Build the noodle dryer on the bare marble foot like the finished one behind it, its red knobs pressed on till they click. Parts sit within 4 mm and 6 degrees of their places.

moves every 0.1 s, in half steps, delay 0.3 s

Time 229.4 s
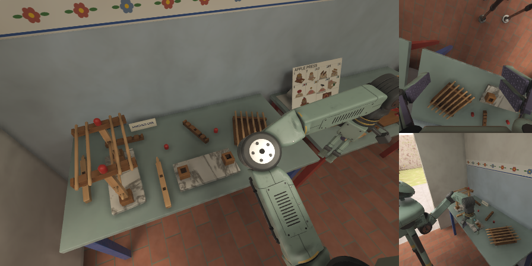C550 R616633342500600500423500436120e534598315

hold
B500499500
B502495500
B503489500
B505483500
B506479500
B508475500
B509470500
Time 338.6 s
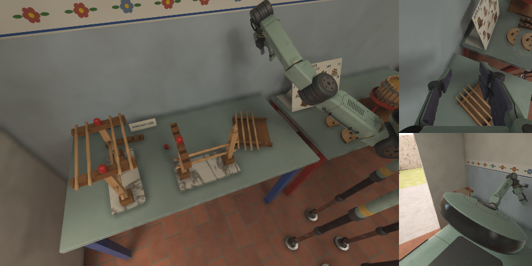C550 R584611476543582537566500425052e607603390

hold
B500501500
B501503500
R499500498 B501505499
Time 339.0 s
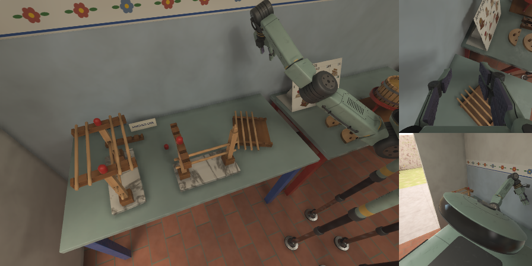C550 R584612476543582538566500425052e607603390

B501507499
B501508499
B502509499
B502511498
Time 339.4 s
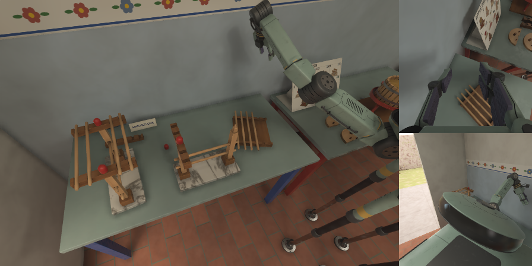C550 R582612475543582538566500425052e605603389

B502513498
B502514498
B503515498
B503517497
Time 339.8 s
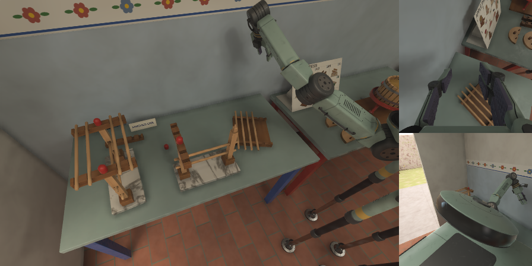C550 R579612474543582537565500424052e602603387

B503518497
B504520497
B504522497
B504523497
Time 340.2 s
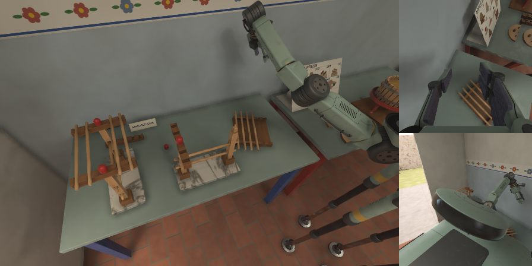C550 R574612471543582537565500424052e596603384

B504524496
B505525496
B505527496
B505529496
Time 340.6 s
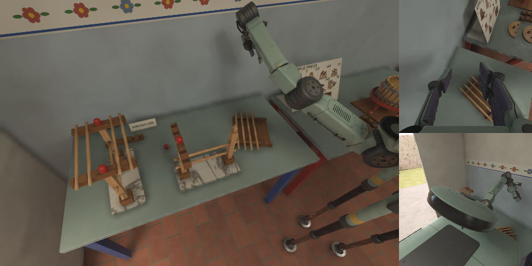C550 R567612467544582537564500423052e588603380

B505530496
B506530496
B506531495
B506533495
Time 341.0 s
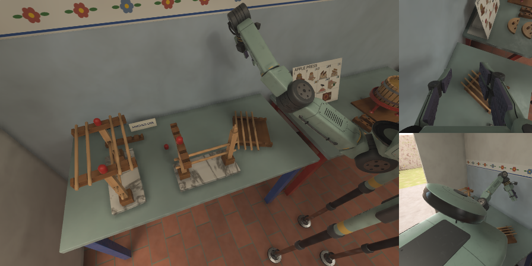C550 R558612462544582536563500422052e578603376

B506535495
B506536495
B507537494
B507537494
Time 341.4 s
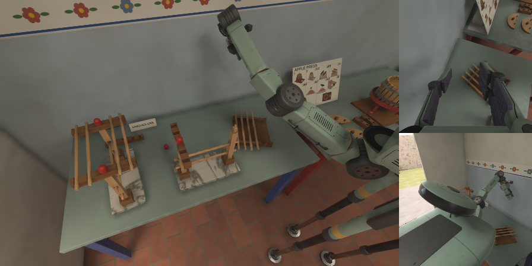C550 R548612458545582536562500422052e567603370

B507538494
B507539495
B507540495
B507541494
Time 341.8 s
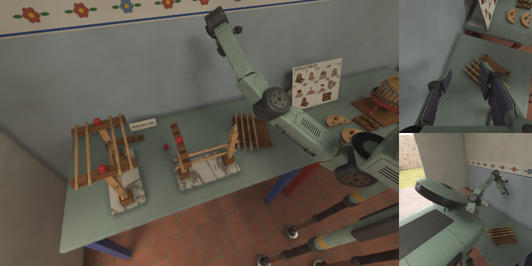C550 R536612452545582535561500420052e553603365

B508542493
B508542494
B508543494
B508543493
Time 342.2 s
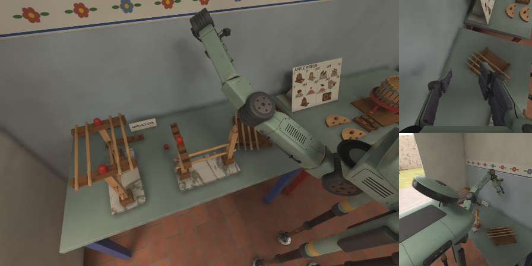C550 R523612446546582534559500419052e539603358

B508544493
B508545493
B508545494
B508546494
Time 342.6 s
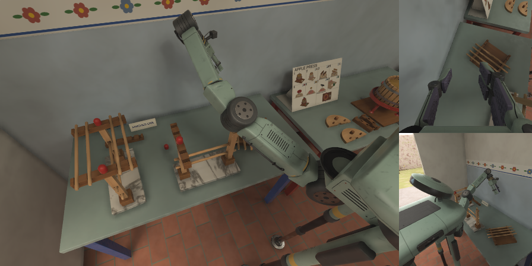C550 R510612440546582533558500418052e523603352

B508547493
B509547493
B509547493
B509547493
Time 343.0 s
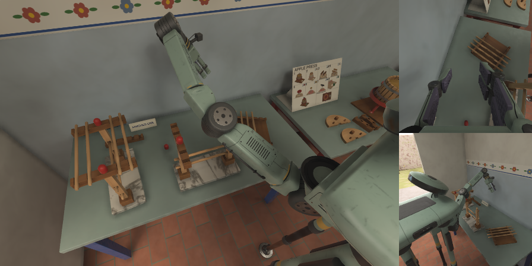C550 R495612434547582532556500417052e507603346

B508547493
B508546493
B508547493
B509547493
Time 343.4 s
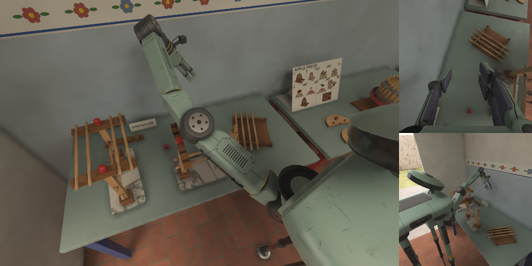C550 R479612428548582531554500416052e490603340

B509547493
B509548493
B508547493
B508547493
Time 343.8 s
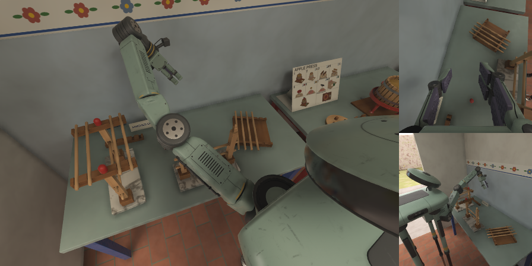C550 R464612423548582530552500415052e472603334

B508546493
B509546493
B509546493
B508545494
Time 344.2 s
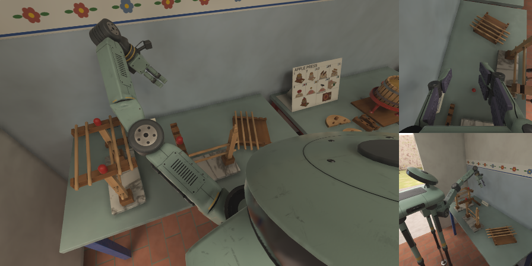C550 R449612417549582529551500414052e455603329

B508545494
B508544494
B508544493
B508543493
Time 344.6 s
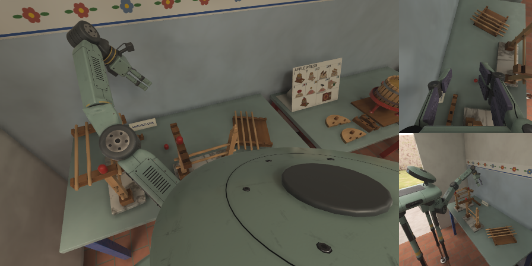C550 R433612413550582528549500413052e438603324

B508542494
B508542494
B507541494
B507541494
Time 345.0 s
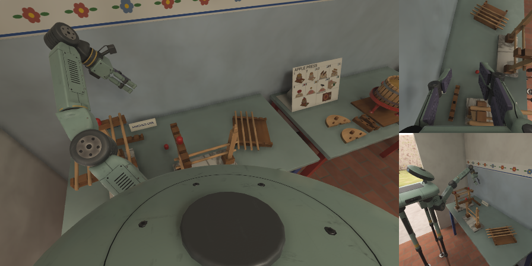C550 R419612409550582527547500412052e422603320

B507539494
B507538494
B507537495
B507537495
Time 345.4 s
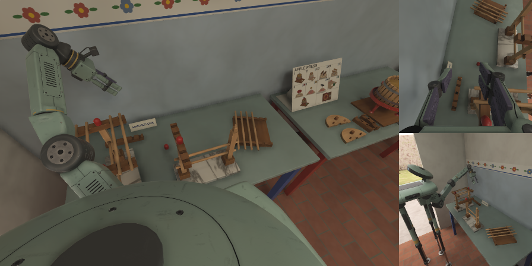C550 R405612405551582526546500411052e407603316

B506535495
B506534495
B506534495
B506533495
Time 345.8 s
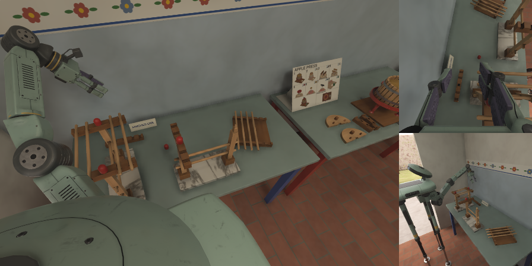C550 R393612402551582525544500410052e393603313

B506531495
B505529496
B505528496
B505527496
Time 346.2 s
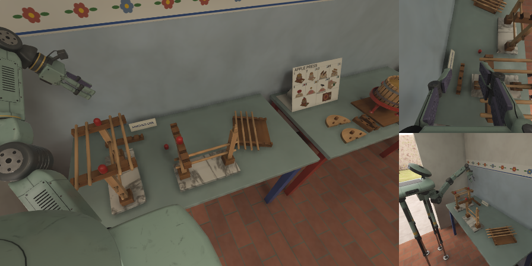C550 R383612399551582525543500410052e383603311

B505526496
B504525496
B504523497
B504522497
